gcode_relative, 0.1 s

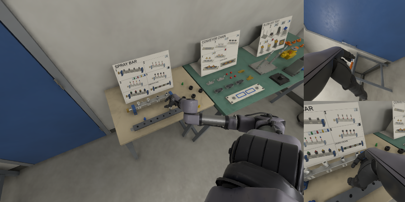R 395 -476 951, 50 31 -81, 38 -92 -12, 18, tips 15 23 124, 22 69 125, 5 44 74, -11 40 66, -27 38 60. L 503 375 929, 42 55 -73, -89 9 -45, 96, tips 15 12 123, 26 -105 124, 5 -106 125, -16 -106 122, -40 -102 103. Base. Head -53 56. Camera 203 -57 1655, 34 -45 -83, -80 -60 0

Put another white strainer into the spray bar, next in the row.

T1 G91 G1 X-9.1 Y-2.1 Z-6.6 A0.0 B0.0 C-4.3 S18.1
